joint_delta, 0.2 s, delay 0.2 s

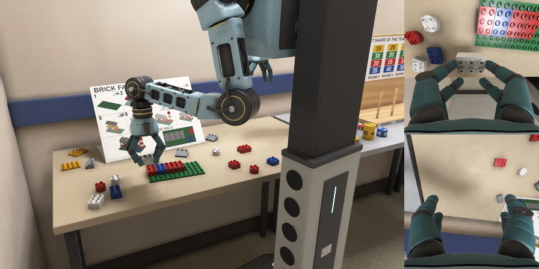R joints 42 54 -56 127 -115 100 153, 367 -187 256, 0 0 -100, 0 100 0, 112, tips 19 -66 131, 19 66 131, -19 66 131, -19 -66 131. L joints -21 -8 30 121 0 -103 48, 239 375 100, -9 3 -100, -19 -98 -1, 43, tips 19 29 131, 19 -31 131, -19 -23 130, -19 23 130. Torso joints 814. Base. Camera -605 715 510, 79 -51 -35, -55 -84 -2

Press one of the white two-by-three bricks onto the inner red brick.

R500500500500501500500500 L455622357535557500244485t500495499i500508499m500500500r500500500 B500500500
